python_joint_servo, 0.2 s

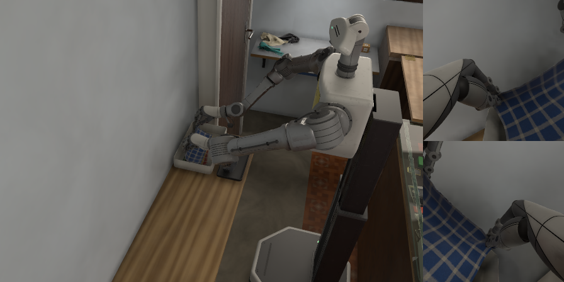R joints 35 52 -79 75 -61 -36 133, 694 -286 103, 59 0 -81, 78 23 58, 0, tips 17 41 136, 24 52 135, 8 52 135, -12 51 131. L joints 63 9 -118 68 -10 -74 139, 682 -82 105, 58 -7 -81, -81 -1 -59, 0, tips 17 -43 136, 26 -54 136, 8 -54 137, -11 -51 131. Torso joints 911. Base. Camera 178 1222 1371, 21 -72 -66, -96 -29 1
right.servo_j([0.611, 0.900, -1.375, 1.308, -1.059, -0.623, 2.317])
right.gripper.move(0.000)
right.move_thumb(0.017, 0.041, 0.136)
right.move_index(0.024, 0.052, 0.135)
right.move_middle(0.008, 0.052, 0.135)
right.move_ring(-0.012, 0.051, 0.131)
left.servo_j([1.107, 0.154, -2.058, 1.179, -0.174, -1.286, 2.425])
left.gripper.move(0.000)
left.move_thumb(0.017, -0.043, 0.136)
left.move_index(0.026, -0.054, 0.136)
left.move_middle(0.008, -0.054, 0.137)
left.move_ring(-0.011, -0.051, 0.131)
torso.move(0.911)
base.move(0.000, 0.000, 0.000)

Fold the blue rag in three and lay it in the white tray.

right.servo_j([0.611, 0.899, -1.374, 1.305, -1.062, -0.622, 2.320])
right.move_thumb(0.021, 0.075, 0.122)
right.move_index(0.021, 0.038, 0.129)
right.move_middle(0.006, 0.043, 0.131)
left.move_thumb(0.021, -0.073, 0.122)
left.move_index(0.020, -0.037, 0.128)
left.move_middle(0.006, -0.044, 0.131)
